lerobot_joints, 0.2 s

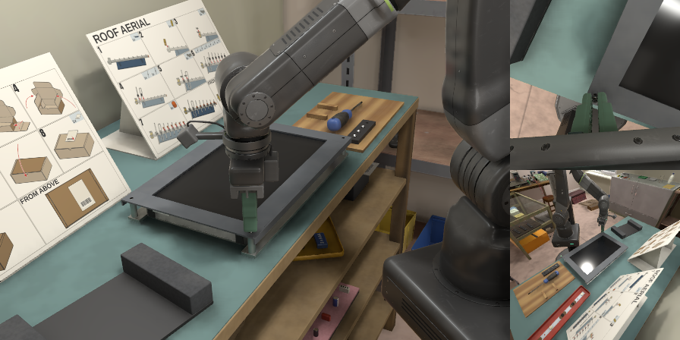R joints -79 22 105 0 52 -169, 198 353 66, 0 1 -100, 92 -39 0, 7. Torso joints 354. Base. Camera -507 599 549, 83 -30 -47, -36 -93 -4
{"j1.pos": -78.5, "j2.pos": 22.4, "j3.pos": 105.4, "j4.pos": -0.1, "j5.pos": 51.8, "j6.pos": -168.7, "grip.pos": 7, "t1.pos": 353.5, "forward.pos": 0.0, "left.pos": 0.0, "turn_left.pos": 0.0}

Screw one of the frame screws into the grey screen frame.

{"j1.pos": -78.5, "j2.pos": 22.9, "j3.pos": 105.7, "j4.pos": -0.1, "j5.pos": 51.0, "j6.pos": -168.7, "grip.pos": 5, "t1.pos": 353.5, "forward.pos": -0.1, "left.pos": 0.0, "turn_left.pos": 0.0}
